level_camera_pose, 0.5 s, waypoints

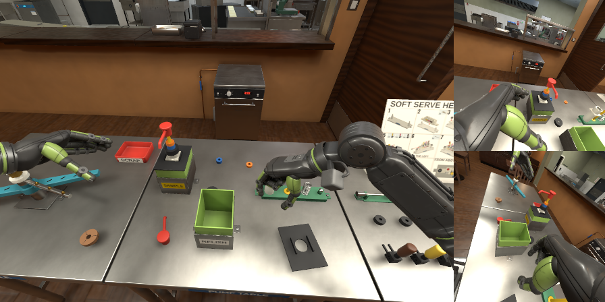R 112 401 265, -12 98 -17, -81 0 59, 30, tips 15 15 124, 15 77 125, 6 44 74, -10 40 66, -22 39 59. L -303 320 321, 76 64 11, 15 0 -99, 96, tips 15 12 123, 21 -106 124, 4 -106 125, -13 -107 122, -28 -104 102. Base. Head 11 43. Camera 1435, 0 68 73, 100 0 0
R528600316488598483419500559030t500500500i500500500m500500500r500500500l500500500 L424580330576564511515500401096t500500500i500500500m500500500r500500500l500500500 B500500500 E500500

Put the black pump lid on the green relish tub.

R551613316467593484458501591035t500497500i499504500m500500501 L424580330576564512516500401096 B500501500
